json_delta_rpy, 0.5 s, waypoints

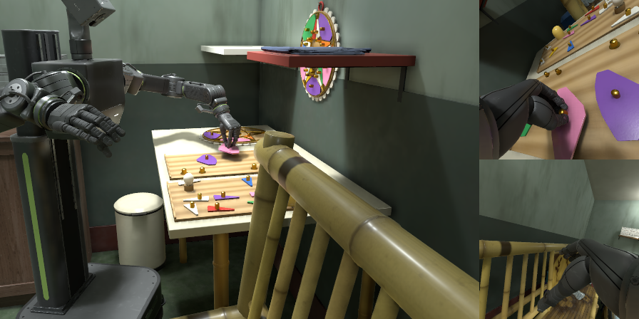R 391 -577 258, 72 1 -69, 53 -65 54, 81, tips 13 -10 103, 18 89 104, 3 90 105, -11 90 102, -24 88 86. L 483 213 56, 1 0 -100, -76 65 0, 6, tips 12 -29 104, 21 -47 106, 6 -47 105, -9 -34 52, -18 -33 47. Base. Camera 694 -1237 437, -11 95 -29, 99 12 1

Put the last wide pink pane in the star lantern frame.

{"right": {"position": {"x": -0.4, "y": 0.6, "z": 0.5}, "index": {"index_x": 0.0, "index_y": -0.1, "index_z": 0.0}, "middle": {"middle_x": 0.0, "middle_y": -0.1, "middle_z": 0.0}, "ring": {"ring_x": 0.0, "ring_y": -0.1, "ring_z": 0.0}}, "left": {"position": {"x": -32.7, "y": 154.9, "z": 10.4}, "rotation": {"roll": -0.2, "pitch": 0.2, "yaw": 37.5}, "grip": 0.00, "thumb": {"thumb_x": 0.2, "thumb_y": -4.5, "thumb_z": -1.3}, "index": {"index_x": -0.6, "index_y": 2.4, "index_z": -0.7}, "middle": {"middle_x": -0.2, "middle_y": 2.2, "middle_z": -1.1}, "ring": {"ring_x": -0.2, "ring_y": -0.1, "ring_z": -0.2}, "little": {"little_x": 0.4, "little_y": 0.0, "little_z": -0.1}}}
